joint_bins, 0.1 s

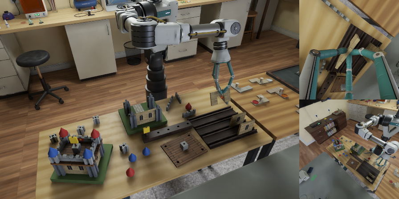R joints 104 19 -96 99 -101 85 -90, 538 38 118, 31 -5 -95, 94 -16 31, 4, tips 0 -12 199, 3 5 198, -8 4 198. Torso joints 276. Base. Camera 1082 -665 720, -69 38 -61, 51 86 -4

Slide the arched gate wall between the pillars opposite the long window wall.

133 136 130 134 135 132 125 0 128 128 128 128 128 128 128 128 128 128 128 128 128
